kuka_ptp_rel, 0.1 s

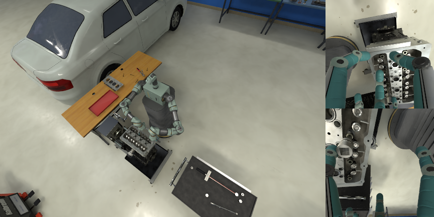R joints 95 -1 -89 79 136 -107 -51, 459 109 994, -12 8 -99, -96 26 14, 142, tips 0 -88 144, 71 41 147, -71 41 147. L joints 77 50 -60 106 128 -134 -59, 517 290 1012, 18 0 -98, 92 35 17, 44, tips 0 30 147, 26 -15 146, -26 -15 147. Torso joints 363. Base. Camera 747 730 2515, -36 -34 -87, -57 82 -9

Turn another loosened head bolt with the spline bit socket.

R: PTP_REL {A1 -0.02, A2 -0.06, A3 -0.20, A4 2.02, A5 -0.50, A6 0.92, A7 1.55}
L: PTP_REL {A1 0.08, A2 -0.09, A3 -0.09, A4 -0.01, A5 0.03, A6 -0.04, A7 0.11}
L: GRIP(44.5)
